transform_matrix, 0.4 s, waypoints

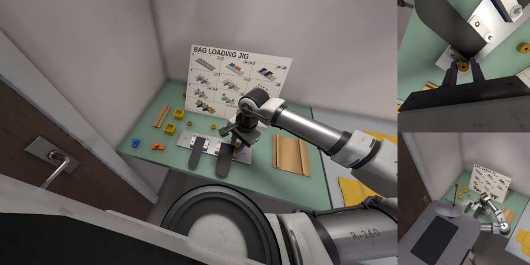R 580 -44 871, -1 0 -100, 60 80 -1, 30. Base. Camera 241 20 1376, 57 16 -81, 27 -96 0
matrix: -0.802 0.597 -0.005 0.580 0.597 0.802 -0.003 -0.044 0.002 -0.005 -1.000 0.871; gripper: 0.030
base: 0.000 0.000 0.000

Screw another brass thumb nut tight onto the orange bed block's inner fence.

matrix: -0.828 0.561 -0.006 0.584 0.561 0.828 -0.002 -0.039 0.004 -0.005 -1.000 0.894; gripper: 0.036
